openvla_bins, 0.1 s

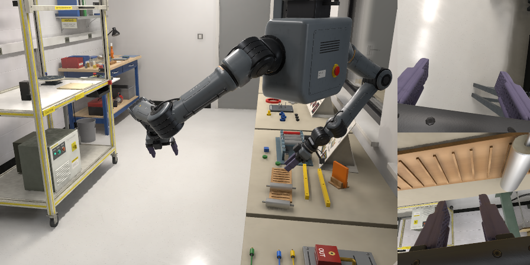R 423 158 1826, -62 67 41, -21 36 -91, 43. L -150 89 1707, 22 65 72, 97 -11 -20, 94. Base. Camera 1657, 0 -95 -31

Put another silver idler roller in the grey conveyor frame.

123 133 113 125 129 129 117 128 128 128 128 128 128 255 128 128 128
